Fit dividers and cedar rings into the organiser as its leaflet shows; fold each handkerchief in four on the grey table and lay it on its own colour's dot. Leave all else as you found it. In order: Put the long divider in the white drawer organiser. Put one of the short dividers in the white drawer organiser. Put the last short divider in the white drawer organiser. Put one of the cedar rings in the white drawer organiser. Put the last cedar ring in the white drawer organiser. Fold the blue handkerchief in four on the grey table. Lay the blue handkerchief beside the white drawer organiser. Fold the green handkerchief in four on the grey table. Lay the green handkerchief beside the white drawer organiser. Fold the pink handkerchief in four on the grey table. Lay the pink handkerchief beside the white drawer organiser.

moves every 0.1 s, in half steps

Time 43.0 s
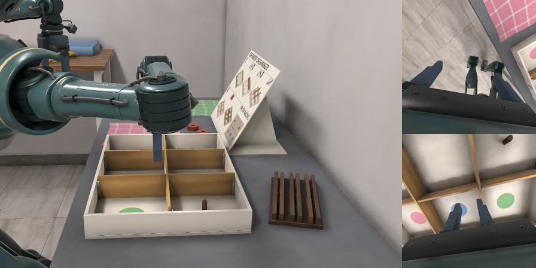C518 R475603519500600500511500401034e487549442 L385574613500600500573500432110e313531630

R489492622e550440634
R487498624
R486500626
R486500628502498500500
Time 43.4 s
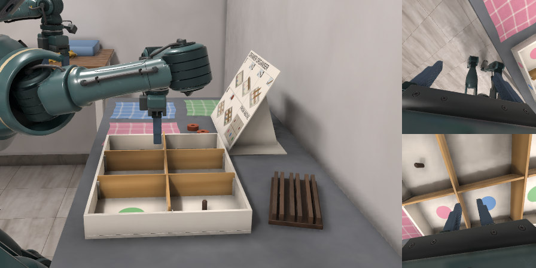C518 R472602547500600499511499401034e495538473 L385574614500600500573500432110e313531630

R488502628
R488502626
R488500626e477492619
R488500626
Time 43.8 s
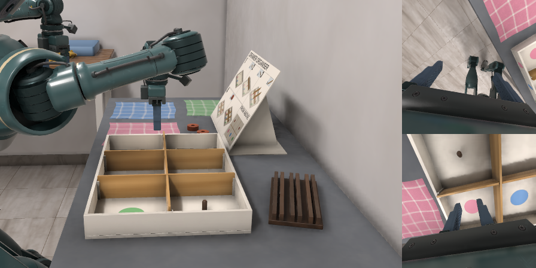C518 R469602574500600499512499401034e492536501 L386574614500600500573500432110e313531630

R488502626
R489502624
R489502616502498500500
R492502600
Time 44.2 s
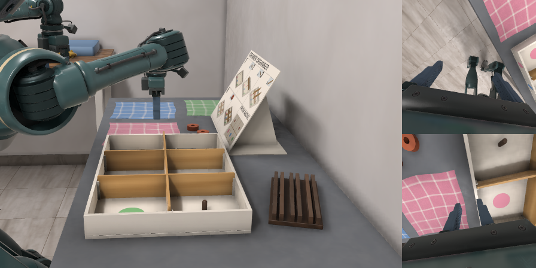C518 R466602600500600499513499401034e482538525 L385574614500600500573500432110e313531630

R497502574
R498502550
R501502524
R502502508
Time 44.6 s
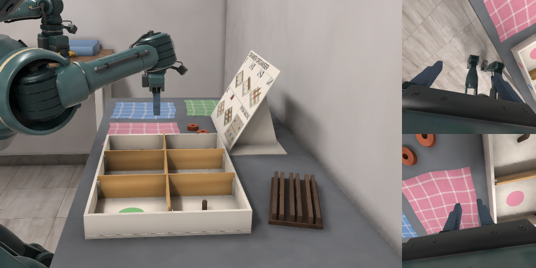C518 R465602609500600499513499401034e474541535 L385574614500600500573500432110e313531630

hold
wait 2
B502502498
B505506495
B508511491
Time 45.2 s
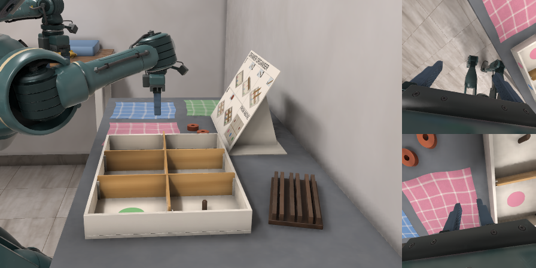C518 R466602610500600500512500401034e474541536 L386574615500600500572500431110e314531632

B512516487
B515520483
B518523480
B520527477
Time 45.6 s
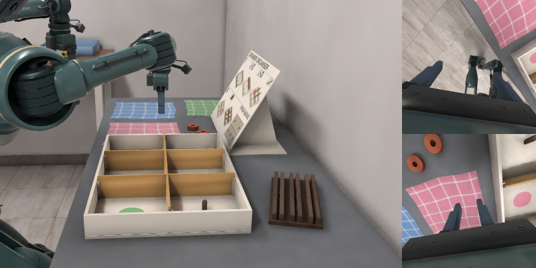C518 R469602615500600500507500400034e473541541 L389574624500600500569500428110e318531645

B523529475
B525532473
B526534472
B527535470
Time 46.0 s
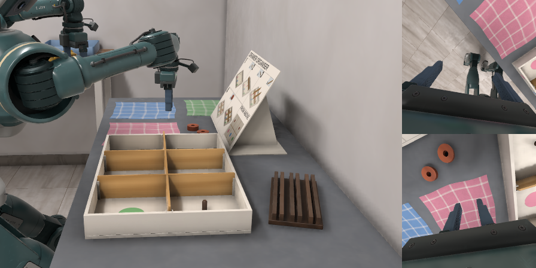C518 R475603624500600500499500400034e473541550 L396574640500600500563500422110e326531666

B528536469
B528536469
B529536470
B528535471
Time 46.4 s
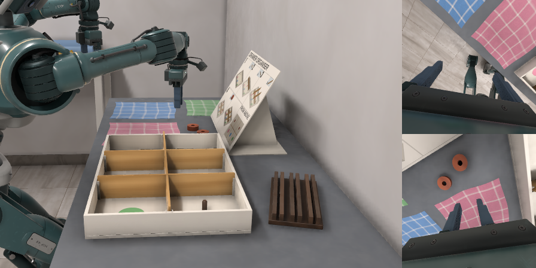C518 R482602634500600500489500401034e473541560 L405574657500600500555500417110e339531689

B526533471
B525531472
B523529475
B521527478
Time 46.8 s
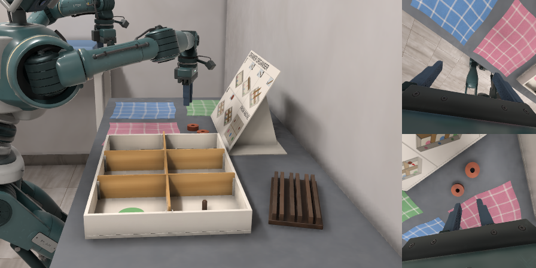C518 R490602642500600500481500402034e475541569 L415574671500600500548500412110e351531709

B517523481
B514519483
B512515487
B509511491
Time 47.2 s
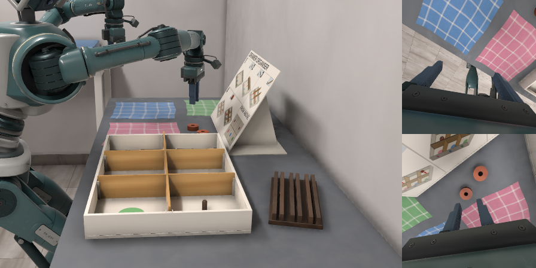C518 R495602646500600500476500403034e476541574 L422574679500600500543499410110e360531721

B505507494
hold
hold
hold
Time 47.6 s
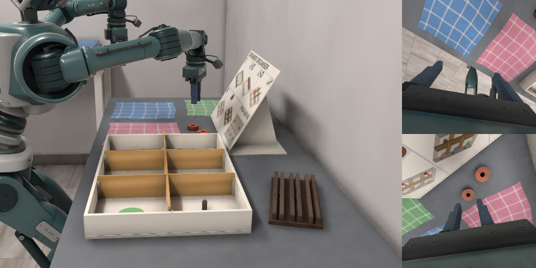C518 R496602647500600500475500403034e476541575 L423574681500600500542500409110e362531723

hold
R500500500500500500532
R499502503500494500500
R499504504500488500500
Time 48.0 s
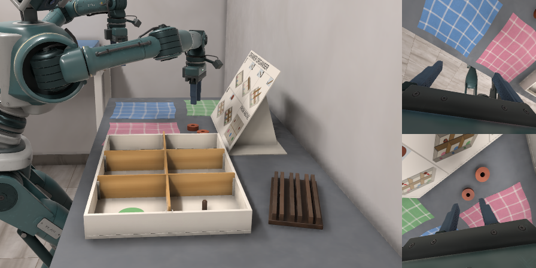C518 R496603647500600500477500403048e476541575 L423574681500600500542500409110e362531723

R498508507500482500500
R498514507500478500500
R498530507500482500500
R499542504500488500500
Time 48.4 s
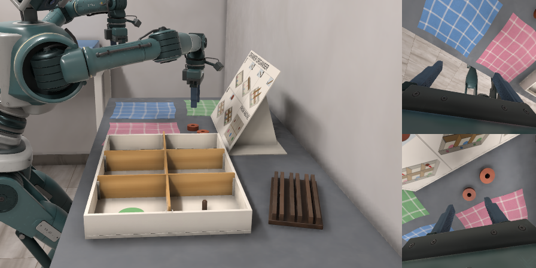C518 R496606649500600500490500400066e476544577 L423574681500600500542500409110e362531723

R499542503
R501532502
R500518500
hold
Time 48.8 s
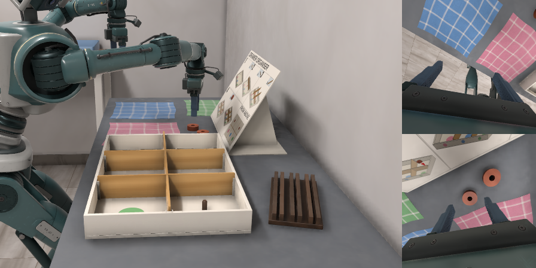C518 R495613649500600500493500400066e476547578 L423574681500600500542500409110e362531723

hold
hold
R496518499
R491536499
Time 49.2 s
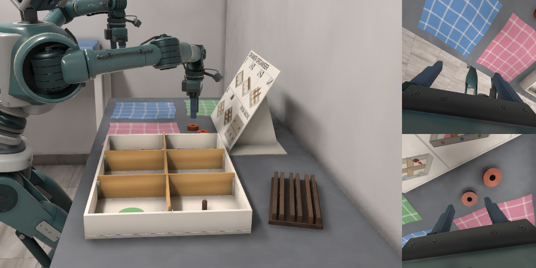C518 R495616649500600500493500400066e476548577 L423574681500600500542500409110e362531723

R490546497
R493546498
R497542499
R498534501
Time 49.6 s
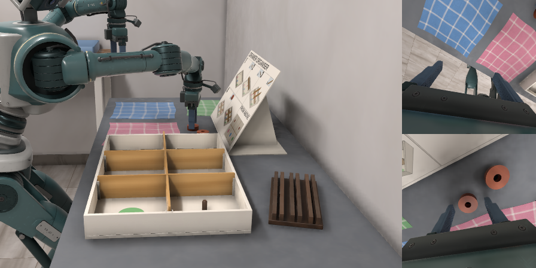C518 R493626648500600500493500400066e476553577 L423574681500600500542500409110e362531723

R500518500
R500506500
hold
hold
R500500500500500500470
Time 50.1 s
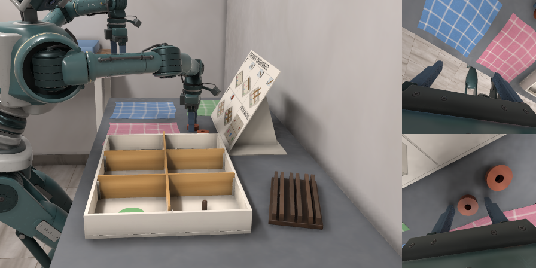C518 R493627649500600500493500400066e476554578 L423574681500600500542500409110e362531723

hold
hold
hold
hold
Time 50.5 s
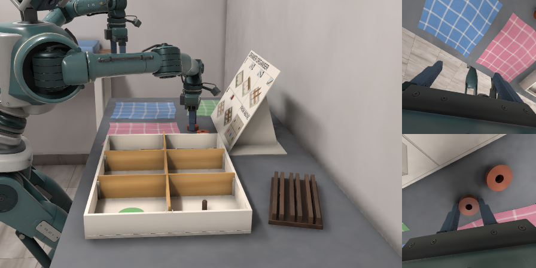C518 R493627649500600500493500400040e476554578 L423574681500600500542500409110e362531723

hold
hold
R500500500500500500494
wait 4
R500480500
R500458500
R499434498
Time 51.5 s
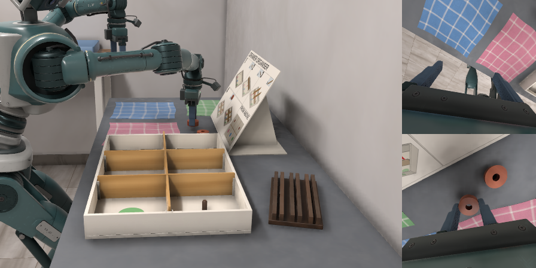C518 R493621649500600500493500400040e476552577 L423574681500600500542500409110e362531723

R499420490
R500416468
R498428441
R499456413
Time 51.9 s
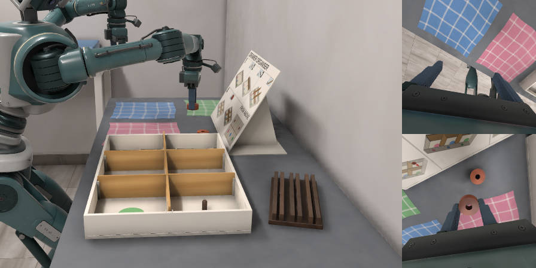C518 R493604639500600500493500400040e479542568 L423574681500600499542499409110e362531723

R500484392
R501498383
R499504382
R498506380e494492386
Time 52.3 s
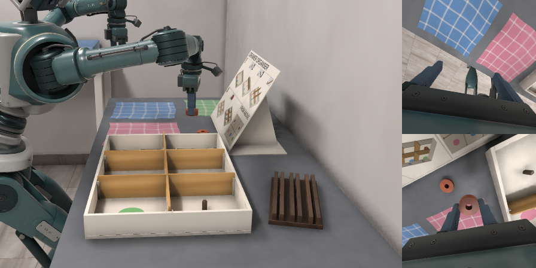C518 R493603614500600500493500400040e482539543 L423574681500600499542499409110e362531723

R498506380
R499506382
R499508384
R501506394
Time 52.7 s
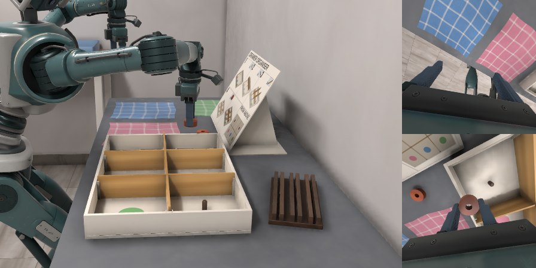C518 R493605588500600500493500400040e477540518 L423574681500600499542499409110e362531723

R499504407
R500504432
R499502456
R501502478
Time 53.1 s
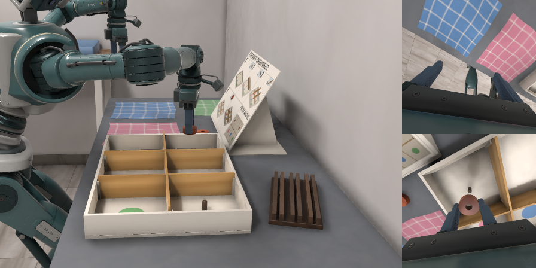C518 R493605575500600500493500400040e470543504 L423574681500600499542499409110e362531723

hold
R500500500
hold
R500502500
R506520500
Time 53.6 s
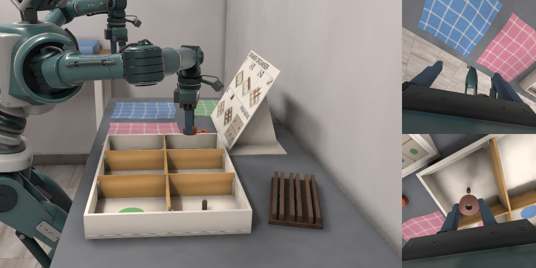C518 R493606575500600500493500400040e470543503 L423574681500600500542500409110e362531723

R512538498
R512544498
R508540499e503504503
R504536501
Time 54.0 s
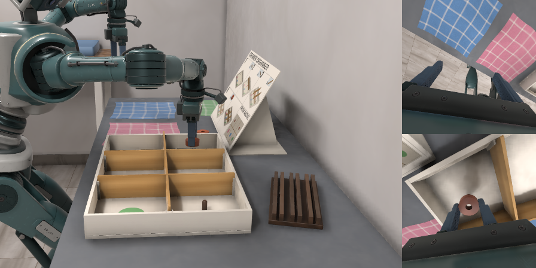C518 R495615574499600500493500400040e471545504 L423574681500600500542500409110e362531723

R503532501
R500532500
R500534500
R500532500
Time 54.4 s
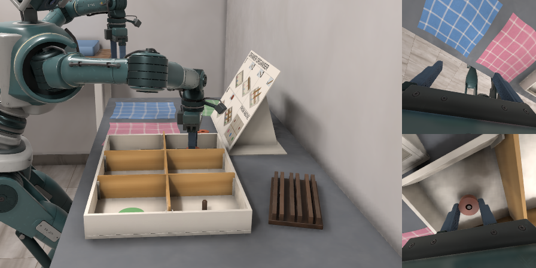C518 R495622574499600500493500400040e472548505 L423574681500600500542500409110e362531723

R500528500
R500516500
R500506500
hold
hold
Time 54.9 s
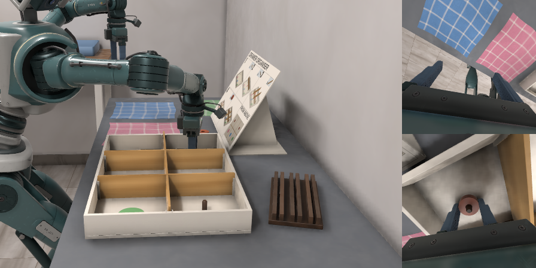C518 R495625574500600500493500400040e472549506 L423574681500600500542500409110e362531723

R500500500500500500518
R500498500
hold
hold
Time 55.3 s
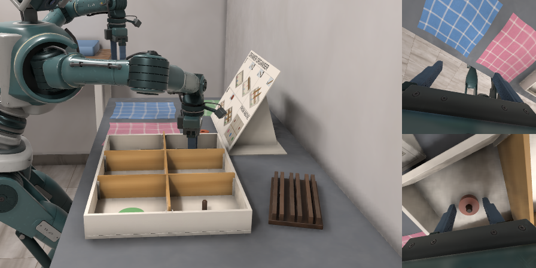C518 R495625574499600500493500400058e472549506 L423574681500600500542500409110e362531723

hold
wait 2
R500480500500500500508
R500456500
R499432503
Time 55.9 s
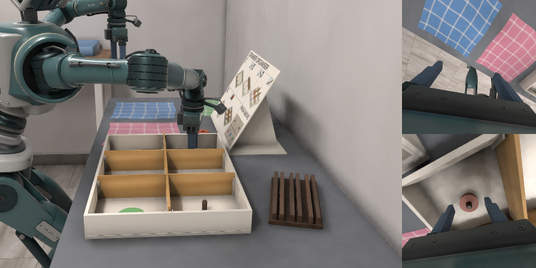C518 R495620574500600500493500400066e472547505 L423574681500600500542500409110e362531723

R499420509
R505426532
R510444560e523464553
R514470582
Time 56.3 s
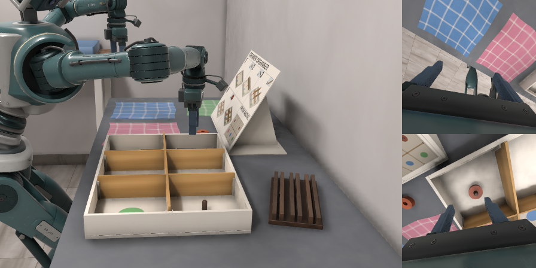C518 R496605581500600500493500400066e474541510 L423574681500600500542500409110e362531723

R516490594
R515500597
R515502597
R515500598
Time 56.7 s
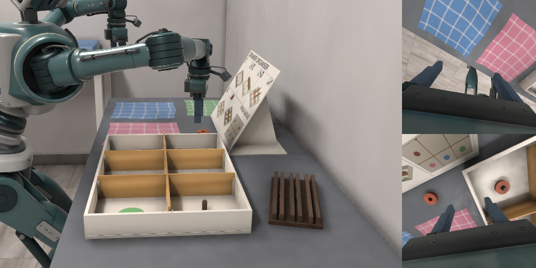C518 R500604602499600499493499400066e480539531 L423574681500600500542500409110e362531723

R515500597
R515500597
R516504594
R514522582
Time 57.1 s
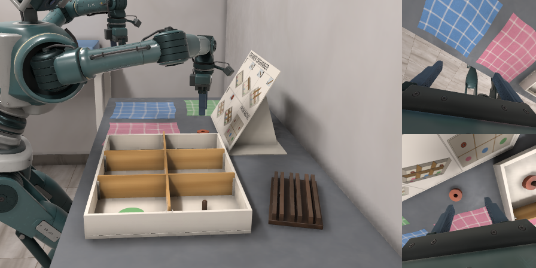C518 R503604624499600499493499400066e482540553 L423574681500600500542500409110e362531723

R511540562
R507544533
R504538511
R503522501
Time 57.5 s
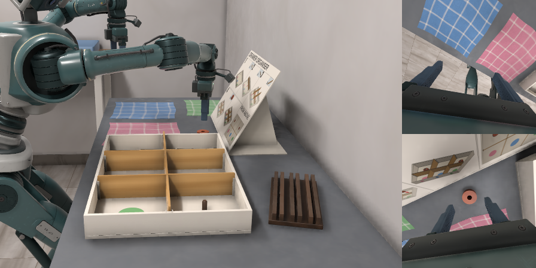C518 R504612632499600499493499400066e481546562 L423574681500600500542500409110e362531723

hold
hold
R499500498
R499504498
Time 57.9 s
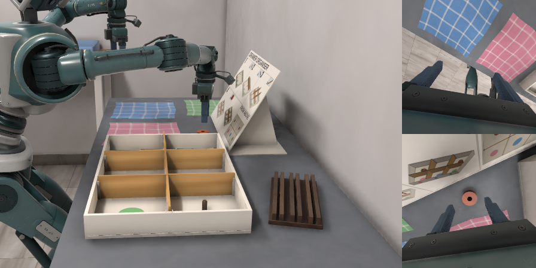C518 R504613632500600500493500400066e481546562 L423574681500600500542500409110e362531723

R496518499
R491536499
R489546500
R491548499
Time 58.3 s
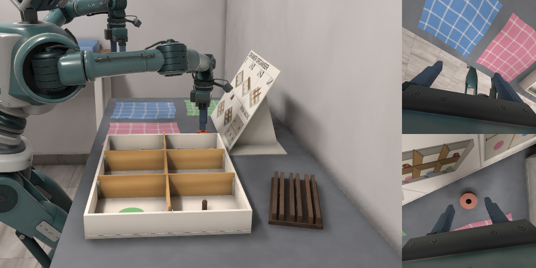C518 R503621632500600500493500400066e481549562 L423574681500600500542500409110e362531723

R496544499
R500534500
R500518500
hold
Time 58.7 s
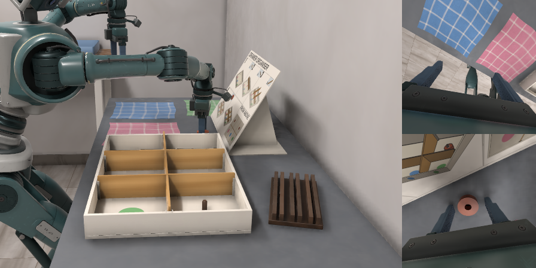C518 R502627632500600500493500400066e481553563 L423574681500600500542500409110e362531723

R500500500
hold
R500500500500500500469
hold
hold
